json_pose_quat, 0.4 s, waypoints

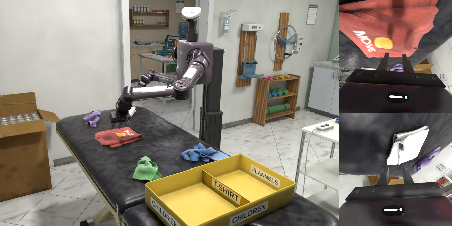R 426 -350 921, 63 20 -75, 30 83 47, 36. L 595 223 924, 22 -54 -81, 96 27 9, 35. Base. Camera 724 1973 1576, -24 -92 -31, -97 25 2
{"right": {"position": [0.426, -0.350, 0.921], "rotation": [0.299, 0.225, 0.909, 0.184], "gripper": 0.036}, "left": {"position": [0.595, 0.223, 0.924], "rotation": [0.266, 0.586, 0.751, -0.150], "gripper": 0.035}, "base": [0.000, 0.000, 0.000]}

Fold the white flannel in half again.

{"right": {"position": [0.426, -0.351, 0.934], "rotation": [0.307, 0.186, 0.922, 0.146]}, "left": {"position": [0.595, 0.223, 0.925], "rotation": [0.260, 0.585, 0.753, -0.153]}}
